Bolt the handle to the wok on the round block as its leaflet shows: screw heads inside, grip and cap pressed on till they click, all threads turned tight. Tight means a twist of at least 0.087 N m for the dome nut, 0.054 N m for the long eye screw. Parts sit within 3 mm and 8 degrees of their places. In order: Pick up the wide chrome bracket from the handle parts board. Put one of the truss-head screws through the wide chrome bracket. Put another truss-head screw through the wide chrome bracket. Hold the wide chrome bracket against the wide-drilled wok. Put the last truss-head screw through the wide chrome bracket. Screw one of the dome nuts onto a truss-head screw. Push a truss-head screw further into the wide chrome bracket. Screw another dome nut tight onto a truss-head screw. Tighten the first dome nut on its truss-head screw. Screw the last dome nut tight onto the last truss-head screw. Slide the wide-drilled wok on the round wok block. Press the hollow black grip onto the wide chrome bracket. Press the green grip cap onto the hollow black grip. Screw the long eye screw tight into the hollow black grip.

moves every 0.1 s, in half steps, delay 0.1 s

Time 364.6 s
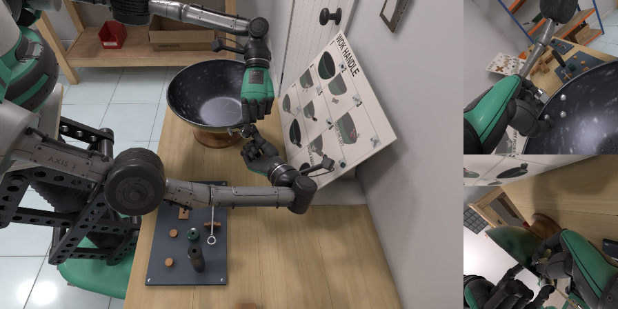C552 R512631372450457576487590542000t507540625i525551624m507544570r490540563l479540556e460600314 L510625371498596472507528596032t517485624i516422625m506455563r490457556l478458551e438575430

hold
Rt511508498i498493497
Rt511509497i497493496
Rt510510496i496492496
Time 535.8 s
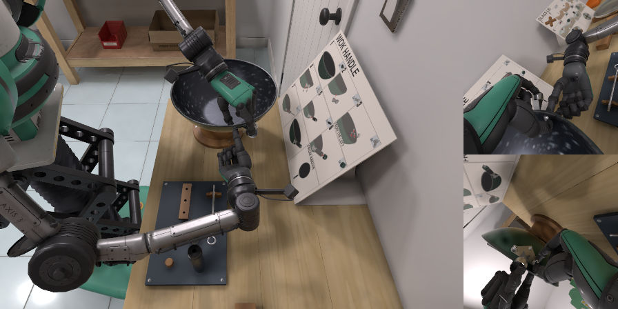C552 R502631368483457589494590542000t514536624i516556625m506544571r490540563l479539558e429620290 L505626369520596481429527565031t515486624i515424625m506455563r490457556l478458551e431560459

Rt503514495m500500497r500500497l501500498
Rm500500497l500500498
Rm500500497r500500497l500500498
hold
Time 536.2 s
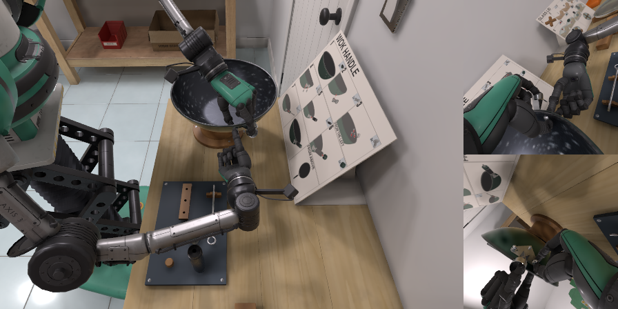C552 R502631368483457589494590542000t514537624i517556625m507544568r490540561l479540555e429620290 L505626369520596481429527565031t515486624i515423625m506455563r490457556l478458551e431560459

Rm500500497r500501497l500501498
hold
Rm500500497l500501498
hold
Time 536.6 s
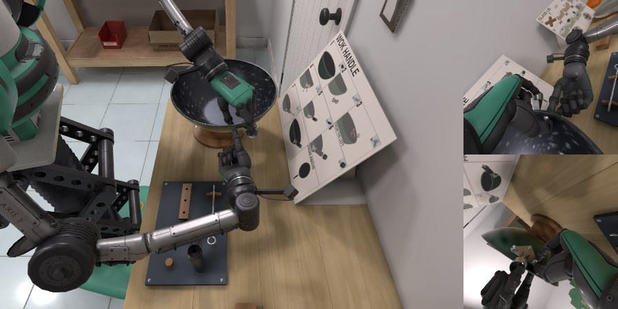C552 R502631368483457589494590542000t513537624i517556625m507544565r491541558l479540553e429620290 L505626369520596481429527565031t515486624i515423625m506455563r490457556l478458551e431560459

Rt505513495m500501498r499501499l500501498
hold
hold
Rr500501499
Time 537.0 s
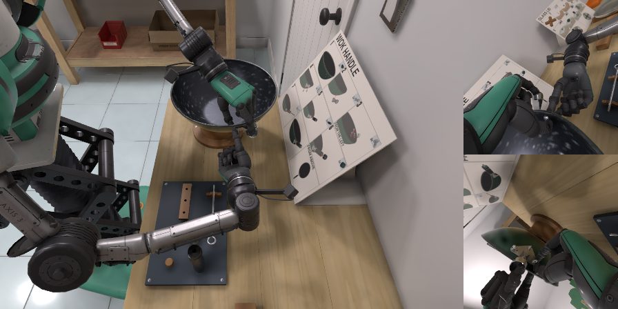C552 R502631368483457589494590542000t514537623i517555625m507545563r490542556l478542551e429620290 L505626369520596481429527565031t515486624i515423625m506455563r490457556l478458551e431560459

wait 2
Rt502511496i501489496m500500501r500499501l500500501
Rt500498500i501502500m500500502r500499502
Rt499495500i502505500m500500503r500499503l500499502
Rt496497500i504503500l501499502
Rt493501500i507499500m500500502r500500502l501499502
Rt491505500i507495500m500500502r500500502
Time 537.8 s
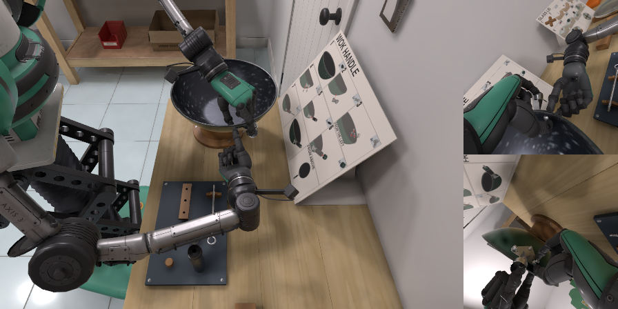C552 R502631368483457589494590542004t512534623i519559625m507545565r490541559l478541553e429620290 L505626369520596481429527565031t515486624i515424625m506455563r490457556l478458551e431560459

Rt494507500i506494500l500500501
Rt501508500i501493499m500500502r500500502l500500501
Rt509510499i496489497l500500501
Rt513512497i493485495
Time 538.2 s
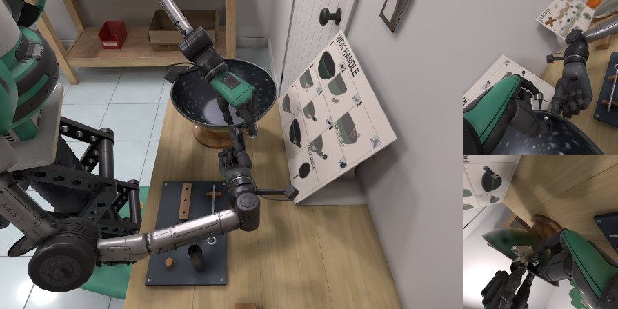C552 R502631368483457589494590542000t504540624i527554626m507545567r490541561l478540554e429620290 L505626369520596481429527565031t515486624i515424625m506455563r490457556l478458551e431560459

Rt514506498i494489496
Rt513506498i496490496
Rt513507498l501500501
Rt511510497i498489495m500500501r500500501
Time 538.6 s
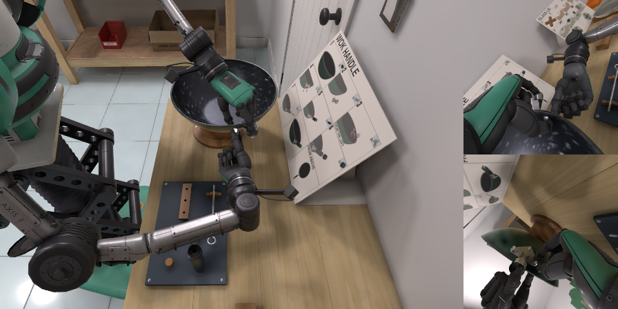C552 R502631368483457589494590542000t510541624i522554626m507545568r490541562l478540555e429620290 L506626369520596481429527565031t515485624i515423625m506455563r490457556l478458551e431560459

Rt510511495i497486493 Lt501481497i502516498
Rt510513494i498485493
hold
Rt509514494 Lt501482497
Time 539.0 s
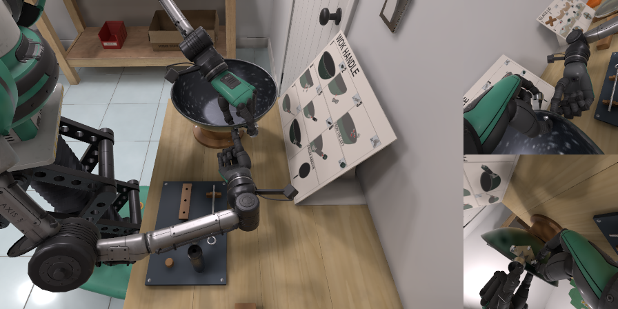C552 R502631368483457589494590542000t512540623i518554626m507545569r490541562l479540556e429620290 L506626369520596481429527564031t515485624i515423625m506455563r490457556l478458551e431560459

Ri501484493
Rt503496501i497502500
Rt504493501i497505500
Rt504492501i497506500
